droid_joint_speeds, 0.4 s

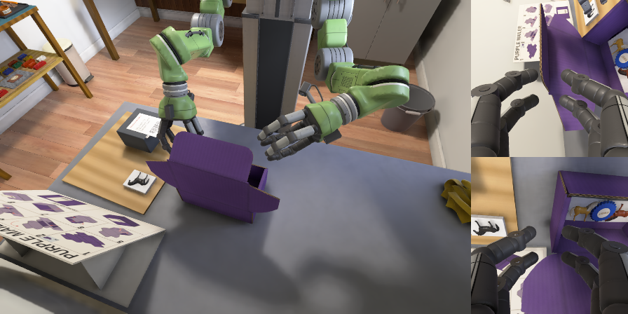R joints -8 -28 85 58 37 -109 -51, 556 -125 131, 42 9 -90, -9 99 6, 29, tips 19 -23 146, 18 23 146, -18 23 147, -18 -23 147. L joints 17 -14 57 78 97 -103 -5, 581 119 253, 55 -77 -32, -43 7 -90, 26, tips 19 21 146, 18 -21 146, -18 -21 147, -18 21 147. Torso joints 663. Base. Camera 896 163 645, -55 -21 -81, -30 95 -4

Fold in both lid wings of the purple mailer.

[0.74, 0.45, -0.03, -0.37, 1.25, -0.39, -1.25, 0.81, 0.000, 0.004, 0.000, 0.000, -0.006, 0.000, 0.000, -0.008, 0.000, 0.000, 0.009, -0.001, 0.19, 0.38, -0.05, -0.13, 0.32, -0.76, -0.85, 0.79, 0.000, 0.000, 0.000, 0.000, 0.000, 0.000, 0.000, 0.000, 0.000, 0.000, 0.000, 0.000, 0.000, 0.000, 0.000, 0.000]
